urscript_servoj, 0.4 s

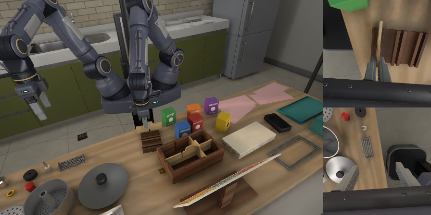R joints 37 4 21 99 -22 72 -105, 375 -382 252, 1 0 -100, -100 -8 -1, 76. L joints -64 53 -35 109 20 38 106, 360 -31 63, 0 0 -100, 100 -8 0, 4. Torso joints 476. Base. Camera 983 -80 599, -79 17 -58, 26 96 -7
servoj([0.6371, 0.0704, 0.3668, 1.7298, -0.3774, 1.2631, -1.8272]) # right
rq_move(79) # right
servoj([-1.1234, 0.9287, -0.6188, 1.9048, 0.3489, 0.6669, 1.8523]) # left
rq_move(245) # left
set_torso([0.476])
set_base([0.000, 0.000, 0.0000])

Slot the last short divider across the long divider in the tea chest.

servoj([-1.1887, 0.8170, -0.6903, 1.8585, 0.2708, 0.8325, 1.8633]) # left
rq_move(254) # left
